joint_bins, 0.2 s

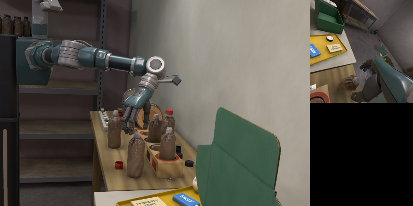R joints 110 66 -122 46 -108 102 -66, 426 -696 173, 0 1 -100, -76 -65 0, 73, tips 15 2 124, 24 90 125, 6 91 125, -10 40 66, -21 39 59. Torso joints 734. Base. Camera 201 -1799 489, 24 95 -20, 97 -23 7

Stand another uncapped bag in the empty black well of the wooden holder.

117 130 129 131 132 118 136 170 128 129 128 128 127 128 128 127 128 128 128 128 128 128 128 128 128 128 128
